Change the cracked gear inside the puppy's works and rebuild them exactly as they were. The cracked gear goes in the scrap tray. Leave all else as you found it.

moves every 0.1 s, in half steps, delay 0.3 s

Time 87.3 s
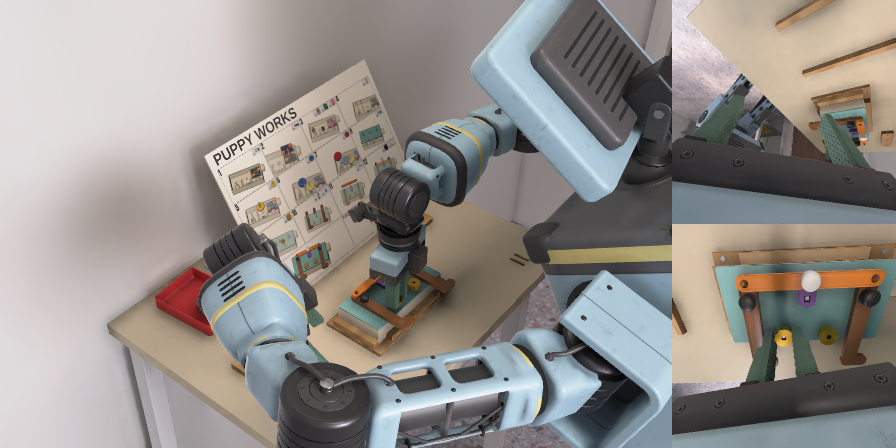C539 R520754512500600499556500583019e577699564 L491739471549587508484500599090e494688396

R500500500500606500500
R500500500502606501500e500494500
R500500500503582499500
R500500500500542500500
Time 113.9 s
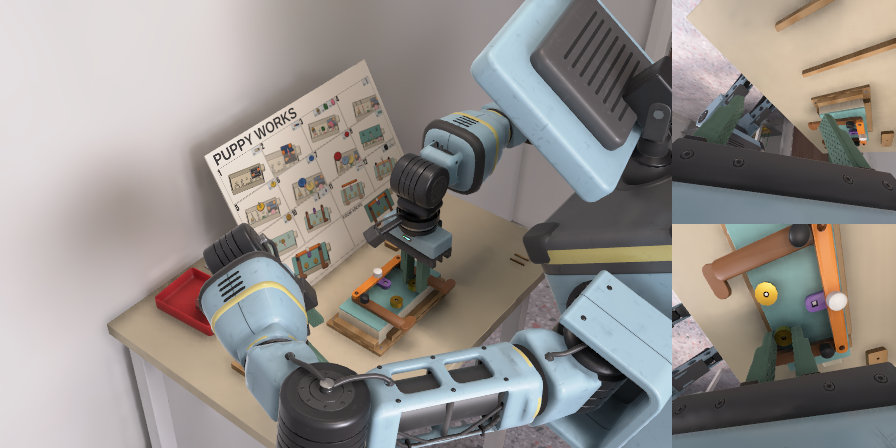C539 R528754521500600500437500578019e584702575 L491739472549587508484500599090e494688396

R498500499500606500500
R498500499502608501500
R500500500502606501500
R499500502502606501500e500500500
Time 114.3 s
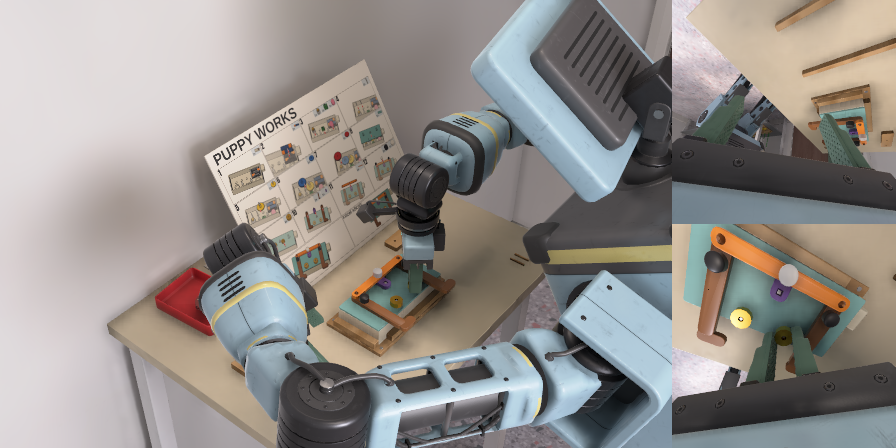C539 R528754521500600500500500600019e584703575 L491739472549587508484500599090e494688396

R499500502500608500500
R500500500500606500500
R500500500503606499500e497500496
R500500500503608499500
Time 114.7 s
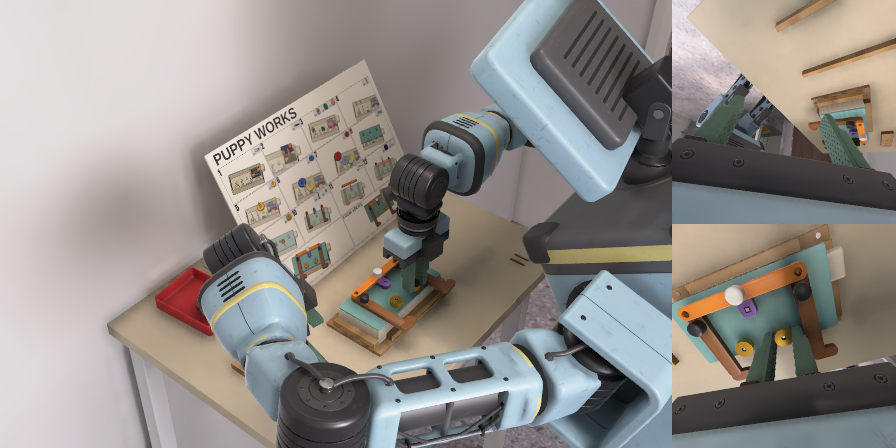C539 R528755521500600500577500563019e584704575 L491739471549587508484500599090e494688396

R500500500500600500500
R500500500500562500500
R500500500500522500500
hold
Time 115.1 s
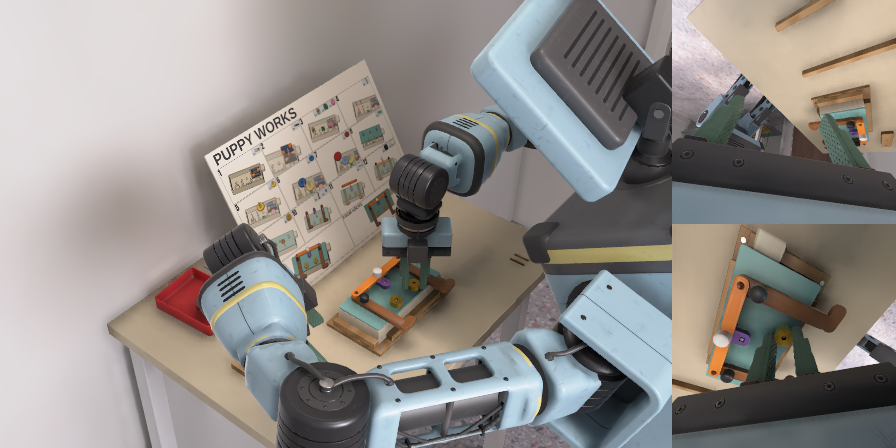C539 R528755521500600500600500499019e584704575 L491739471549587508484500599090e494688396

hold
R500500500500500500510
R500500500500500500507
R500500500500492500500
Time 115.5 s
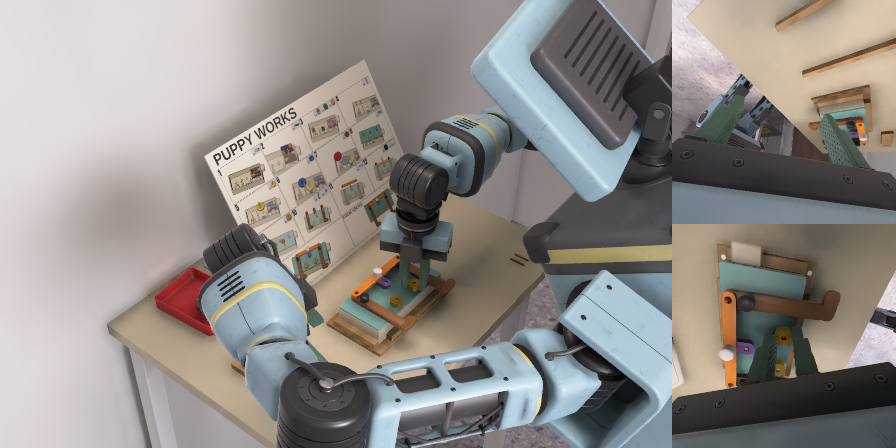C539 R528755521500600500596500472019e584705575 L491739472549587508484500599090e494688396

R500498500500456500500e501488503
R500498500500418500500
R502496501500398500500
R502496501498394499500
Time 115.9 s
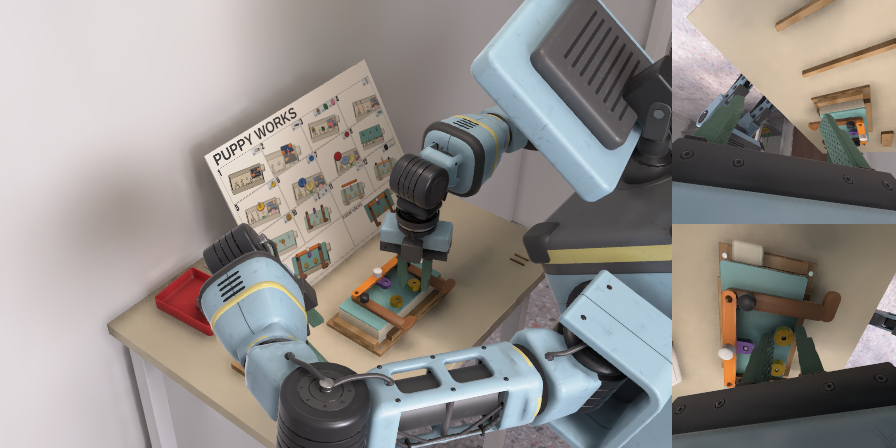C539 R528755521500600500596500474026e584705575 L491739472549587508484500599090e494688396

R500496500498394499500
R500498500500394500500e500492500
R500498500500394500500
R500498500500394500500
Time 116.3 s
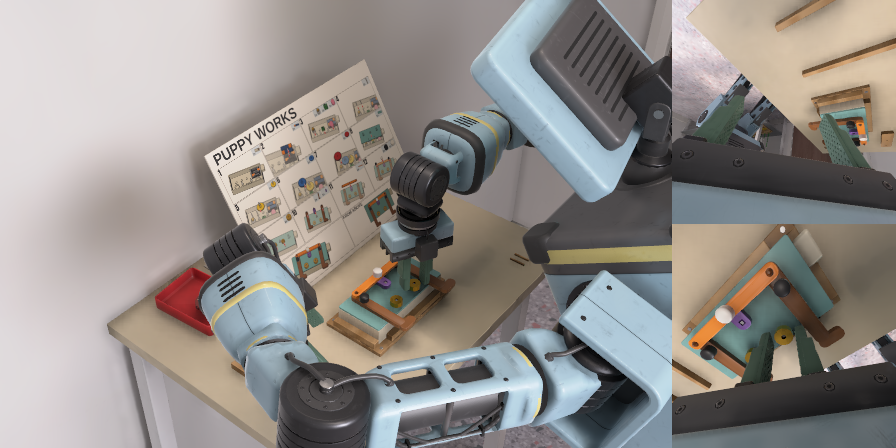C539 R528754521500600500587500549026e584704575 L491739472549587508484500599090e494688396

R500500500498392499500
R500500500498392499500e498492499
R500500500500396500500
R500500500499394502500
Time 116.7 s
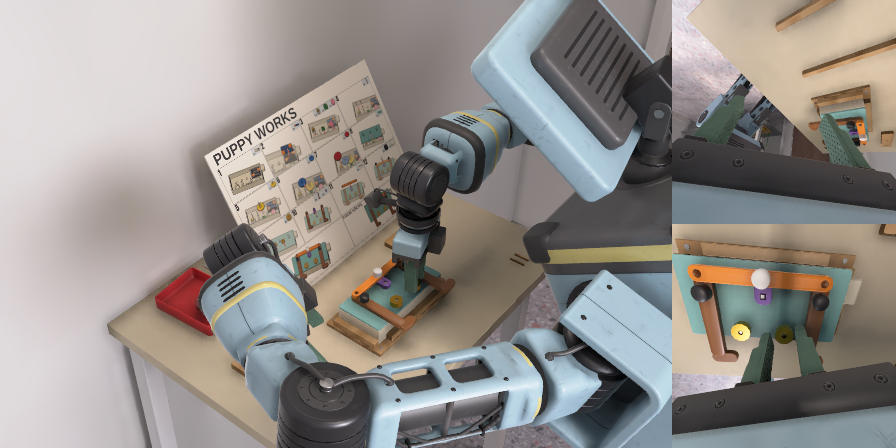C539 R528753521500600500527500596026e584703575 L491739471549587508484500599090e494688396

R500500500498394499500
R500500500498394499500
R498500499500392500500e500494500
R500500500499394502500
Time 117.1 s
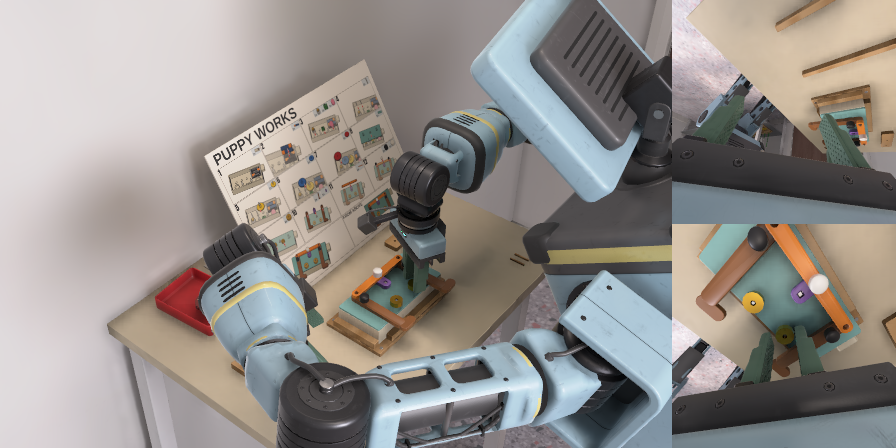C539 R528753521500600500460500592026e584702575 L491739471549587508484500599090e494688396

R500498500499394502500
R500500500500394500500
R500500500500394500500e500494500
R500500500498392499500
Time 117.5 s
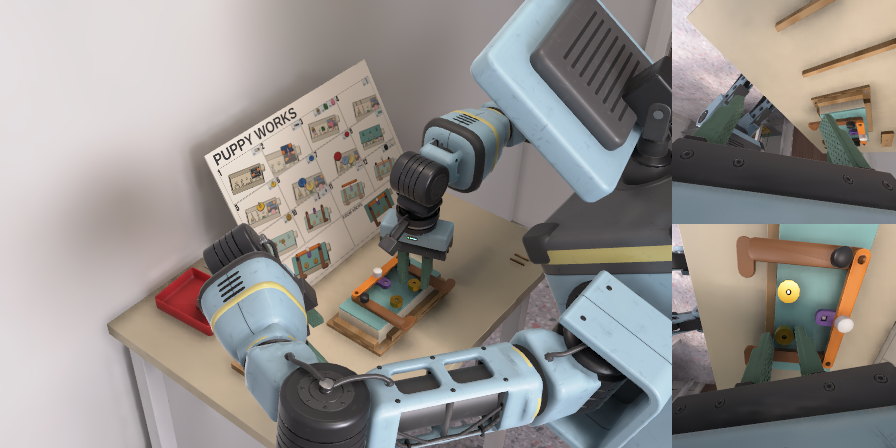C539 R528753521500600500404500527026e584702575 L491739471549587508484500599090e494688396

R500500500498394499500
R500502500500394500500
R500502500499394502500e498494499
R500502500500392500500
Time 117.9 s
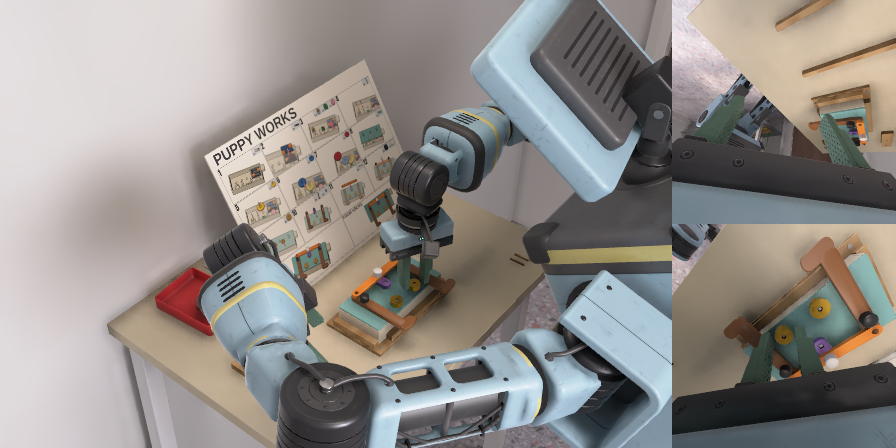C539 R528753521500600500413500451026e584701575 L491739471549587508484500599090e494688396

R500502500500392500500
R500504500498394499500
R500504500498394499500e500500500
R500504500500402500500
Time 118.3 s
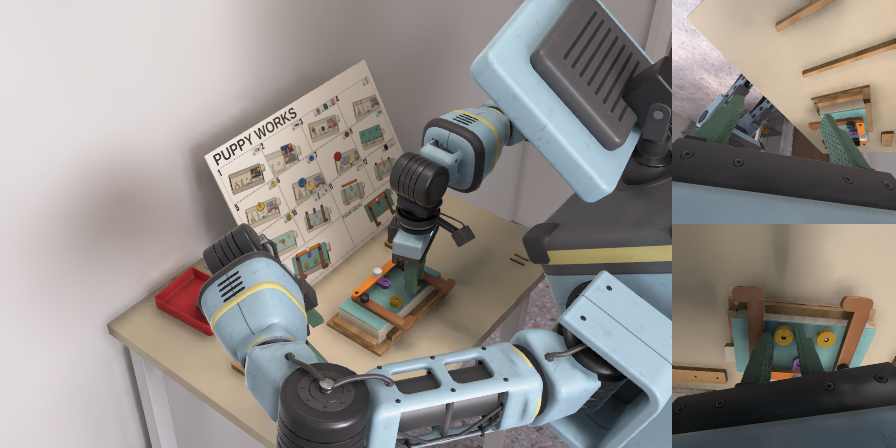C539 R528754521500600500473500404026e584701575 L491739472549587508484500599090e494688396

R500502500499438502500
hold
hold
R500500500500500500485
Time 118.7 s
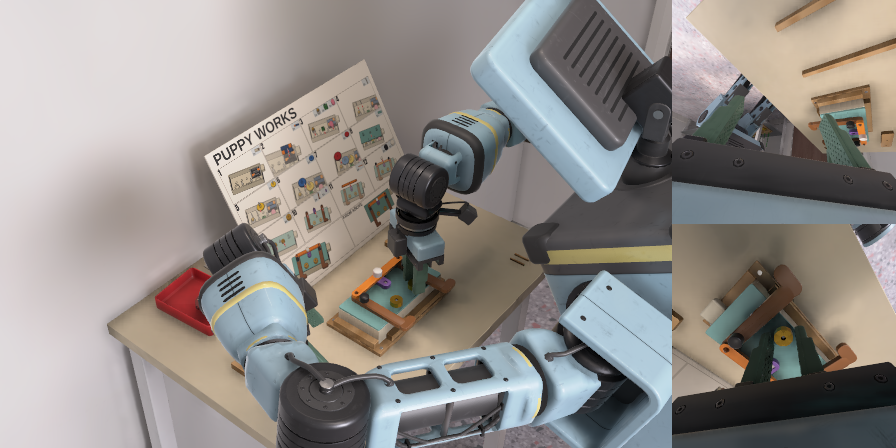C539 R528754521500600500544500410026e584701575 L491739472549587508484500599090e494688396

hold
hold
hold
R500500500500508500500
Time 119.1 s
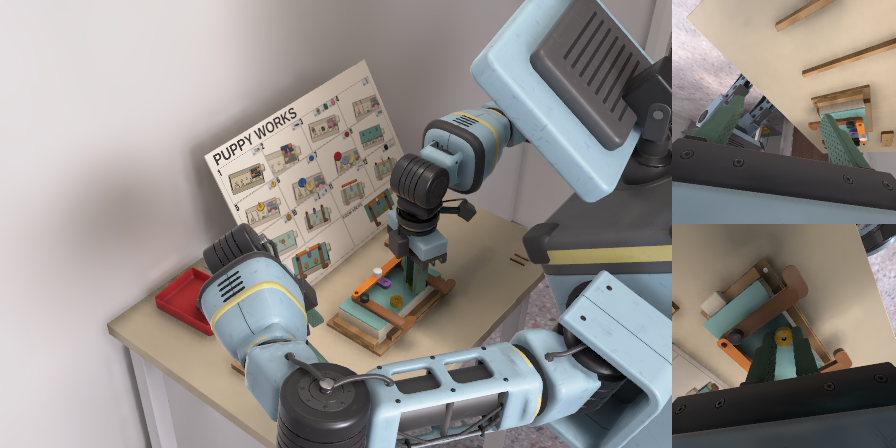C539 R528755521500600500548500412020e584702575 L491739472549587508484500599090e494688396

R500500500501544498500
R500500500501582498500e497496496
R500500500500602500500
R500500500502606501500
R500500500502608501500e500500500
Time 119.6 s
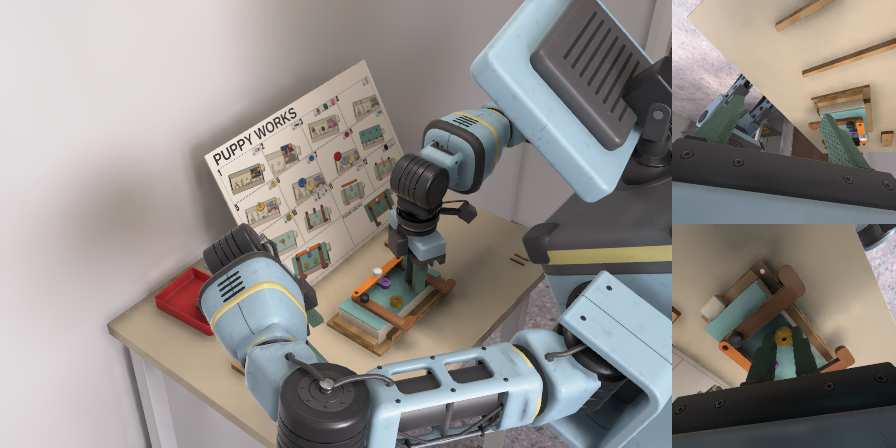C539 R528755521500600500543500410019e584702575 L491739471549587508484500599090e494688396

R500500500500608500500
R500500500501606498500
R500500500501606498500e500498500
R500500500503606499500
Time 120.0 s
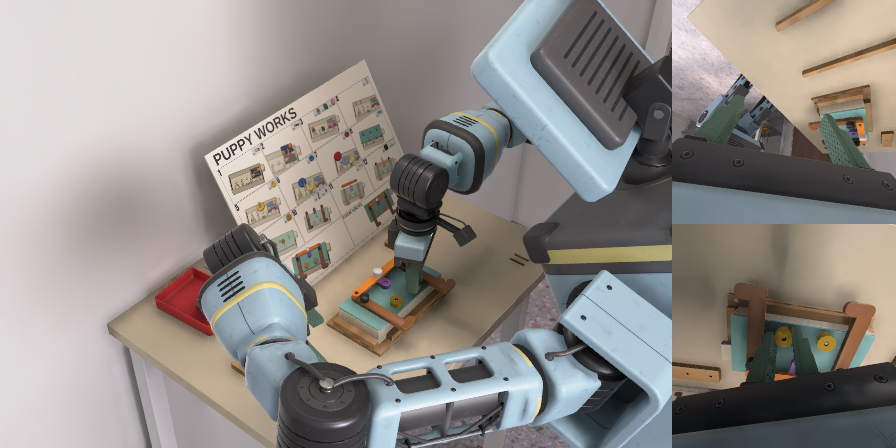C539 R528755521500600500471500404019e584702575 L491739471549587508484500599090e494688396

R500500500503606499500
R500500500503606499500
R500500500500606500500e500500500
R500500500500608500500
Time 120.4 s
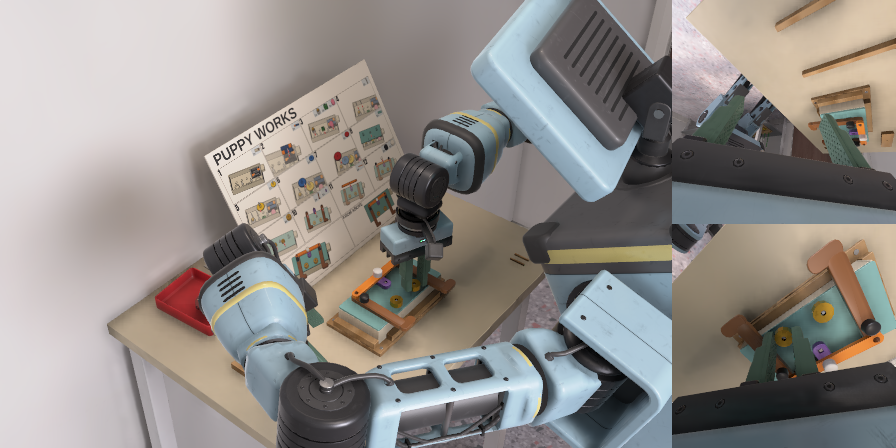C539 R528755521500600500407500462019e584702575 L491739472549587508484500599090e494688396

R500500500500606500500
R500500500501608498500e500500500
R500500500501606498500
R500500500503606499500
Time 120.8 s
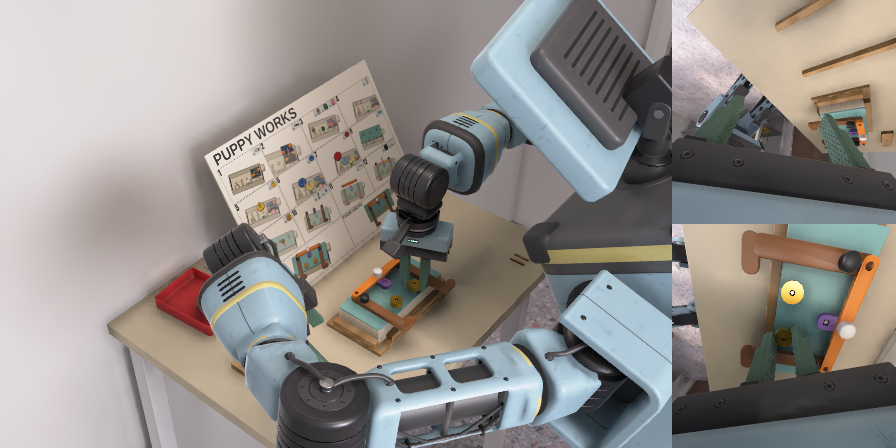C539 R528755521500600500408500539019e584703575 L491739472549587508484500599090e494688396

R500500500502606501500
R500500500502608501500e500500500
R500500500500608500500
R500500500500608500500
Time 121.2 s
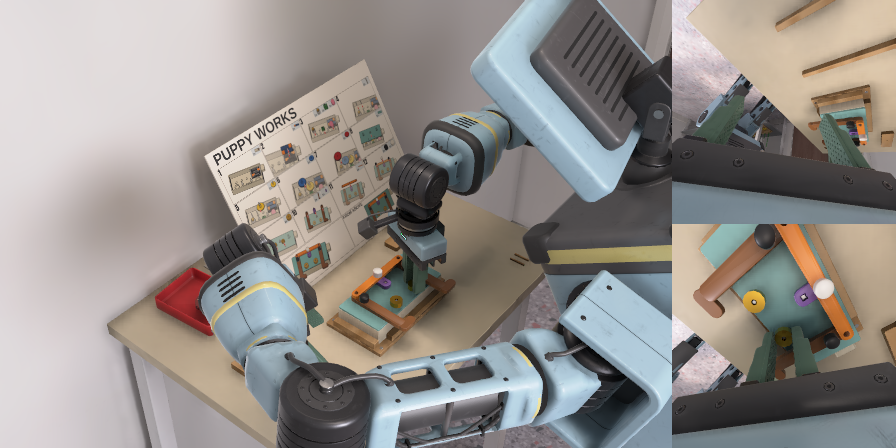C539 R528755521500600500462500592019e584703575 L491739472549587508484500599090e494688396

R500500500503606499500e500500500
R500500500503606499500
R500500500500606500500
R500500500500606500500e502504501
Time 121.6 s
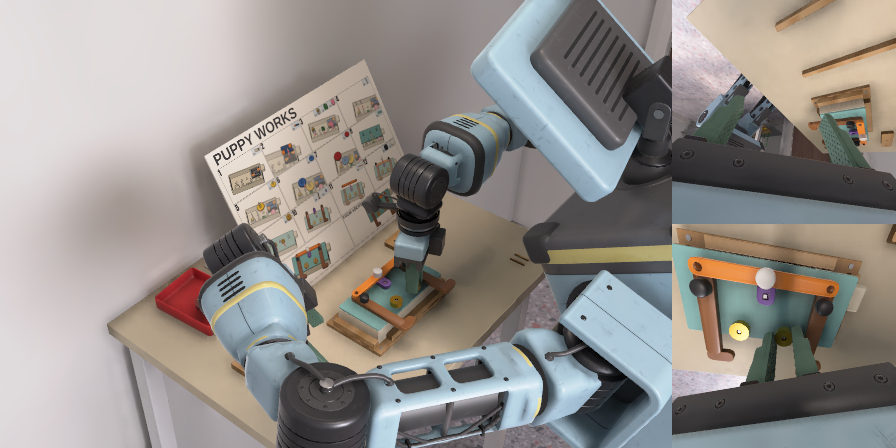C539 R528755521500600499539501592019e584704575 L491739471549587508484500599090e494688396

R500500500500606500500
R500500500503606499500
R500500500503600499500e497502496
R500500500500564500500
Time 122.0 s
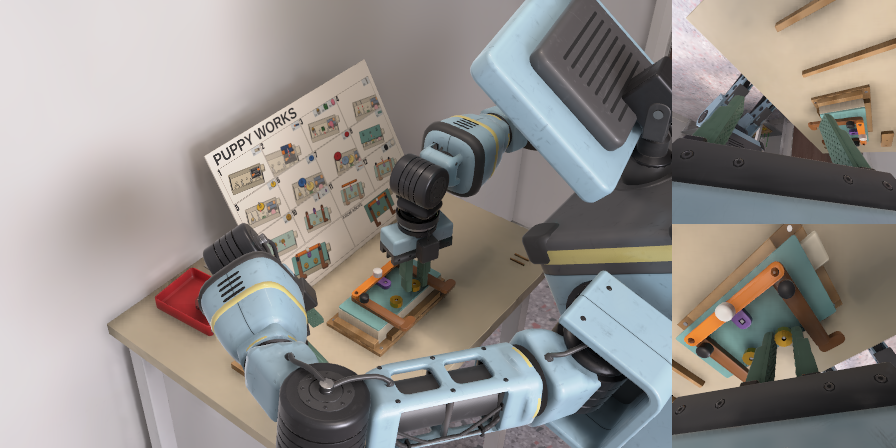C539 R528755521500600500593500538019e584705575 L491739472549587508484500599090e494688396

hold
hold
R500500500500500500500
R500500500500500500510
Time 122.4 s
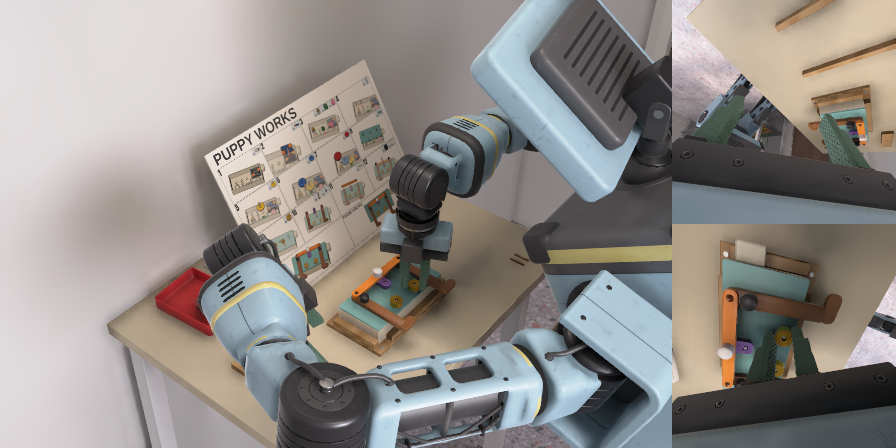C539 R528755521500600500596500473019e584706574 L491739471549587508484500599090e494688396

R500500500500500500507
hold
hold
R500500500500492500500
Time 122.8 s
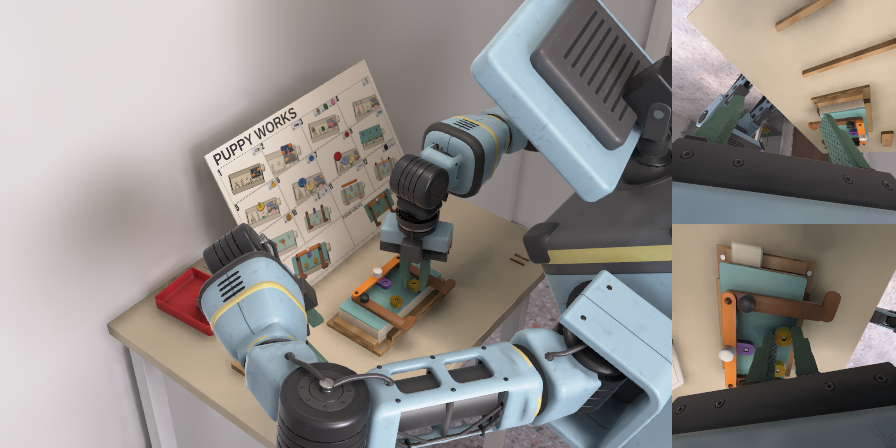C539 R528755521500600500596500471026e584706575 L491739472549587508484500599090e494688396

R500498500500456500500
R500496500500418500500
R500496500500398500500e498490499
R500496500498394499500
